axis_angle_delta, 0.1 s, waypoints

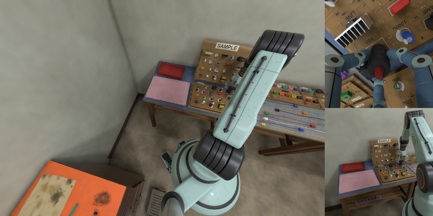R 208 -569 56, 0 -1 -100, 93 -38 0, 30, tips 0 -23 146, 20 12 146, -20 11 146. Base. Head -32 61. Camera 29 175 728, 41 -26 -87, -53 -85 0

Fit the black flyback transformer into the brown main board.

position: 0.1 0.0 -0.4; rotation: 0.54 0.16 -0.83 1.1; gripper: 1.5; thumb: 0.0 1.4 -0.6; index: -1.6 -1.2 -0.9; middle: 1.6 -1.0 -0.8
base: 0.0 0.0 0.0
head: 0.0 -0.1
